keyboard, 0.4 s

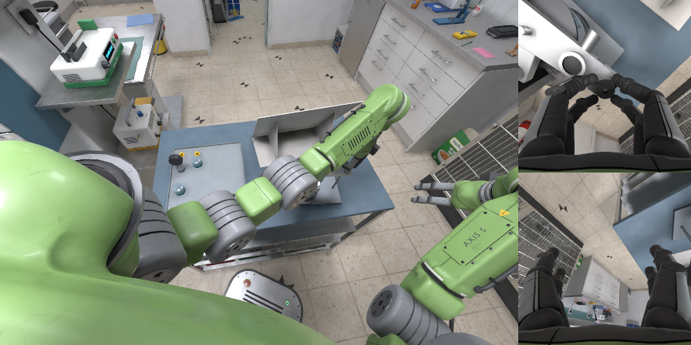R 502 481 215, 30 90 32, -90 15 42, 126, tips 18 -74 147, 18 74 147, -18 74 147, -18 -74 147. L 308 567 397, 0 100 0, 77 0 63, 19, tips 19 17 147, 18 -18 147, -18 -17 146, -18 18 147. Base. Head 23 57. Camera 761, 0 84 54, 100 0 0

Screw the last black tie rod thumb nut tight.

L> w1 q45
